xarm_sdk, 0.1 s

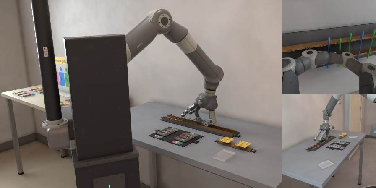R 262 -574 21, 24 10 -97, 89 37 26, 0, tips 0 -10 157, 30 112 167, 0 7 159, -30 113 167. Base. Camera -1118 135 580, 93 -26 -24, -28 -96 -5
arm.set_servo_cartesian([261.5, -573.7, 21.4, 165.0, 0.0, 112.7])
arm.set_gripper_position(0)
arm.move_thumb(0.0, -10.4, 156.7)
arm.move_index(30.3, 112.2, 166.7)
arm.move_middle(0.0, 6.8, 158.7)
arm.move_ring(-30.3, 112.8, 166.6)
base.move(0.0, 0.0, 0.0)

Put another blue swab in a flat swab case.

arm.set_servo_cartesian([255.8, -567.2, 39.9, 165.0, 0.0, 112.9])
arm.move_thumb(0.0, -9.3, 156.2)
arm.move_index(30.3, 104.7, 171.1)
arm.move_middle(0.0, 4.6, 157.5)
arm.move_ring(-30.3, 108.4, 169.0)
base.move(0.2, 0.0, 0.0)
